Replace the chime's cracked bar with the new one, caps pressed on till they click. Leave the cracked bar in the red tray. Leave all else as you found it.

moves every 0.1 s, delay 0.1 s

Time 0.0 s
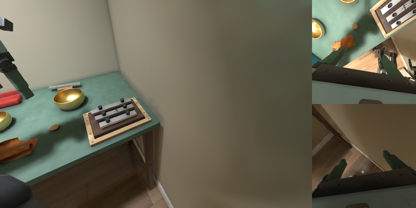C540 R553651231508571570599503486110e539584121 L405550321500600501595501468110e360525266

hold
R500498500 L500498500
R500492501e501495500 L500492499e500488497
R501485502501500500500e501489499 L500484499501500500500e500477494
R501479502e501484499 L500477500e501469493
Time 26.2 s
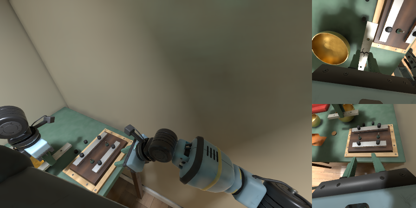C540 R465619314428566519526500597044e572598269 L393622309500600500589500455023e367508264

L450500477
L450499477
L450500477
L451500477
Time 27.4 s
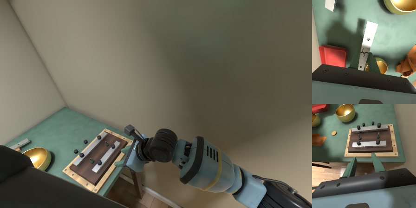C540 R465619314428566519526500597044e572598269 L326622278500600500589500455023e361516234

L450499478
L450500478
L453501479
L457502481
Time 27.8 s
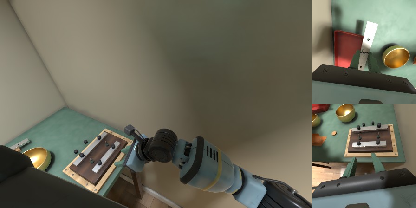C540 R465619314428566519526500597044e572598269 L307622269500600499589499455023e358524232

L467505486
L480508492500500501500
L491506497
L497502499
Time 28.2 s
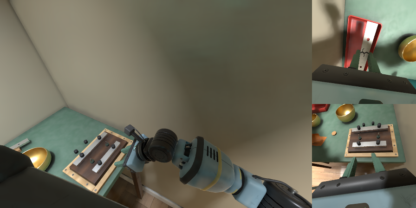C540 R465619314428566519526500597044e572598269 L293625263500600500589500455023e355536235

hold
hold
L500501500
L500510500
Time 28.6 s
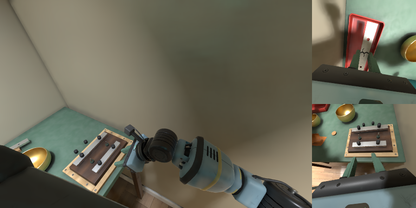C540 R465619314428566519526500597044e572598269 L292626263500600499589500455023e355536235

L500520500
L500527500
L500530501
L499525501
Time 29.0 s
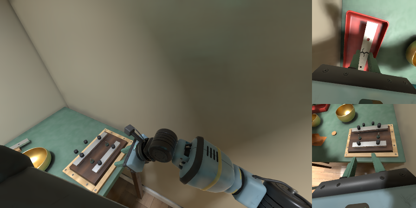C540 R465619314428566519526500597044e572598269 L292635263500600500589500455023e354541237

L499517500
L500511499
L501508500
L500504501
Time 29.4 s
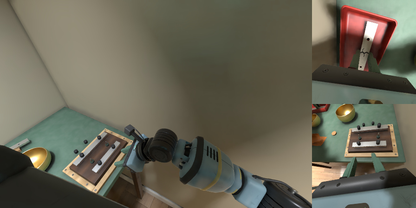C540 R465619314428566519526500597044e572598269 L292643263500600499589500455023e354548239

L500501500
hold
hold
L500500500501500500500
hold
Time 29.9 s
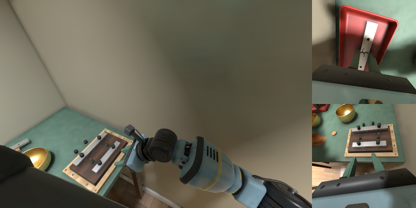C540 R465619314428566519526500597044e572598269 L292643263500600500589500455023e354549239

L500501500500500500511
hold
hold
hold
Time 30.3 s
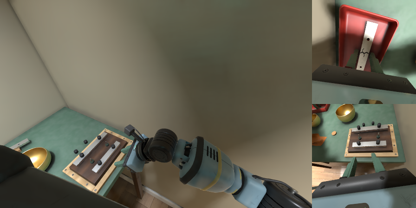C540 R465619314428566519526500597044e572598269 L292644263499600499589500455034e354549239

L500494500501500500510
L500484500
L501472501500501499500
L503461505500502499500
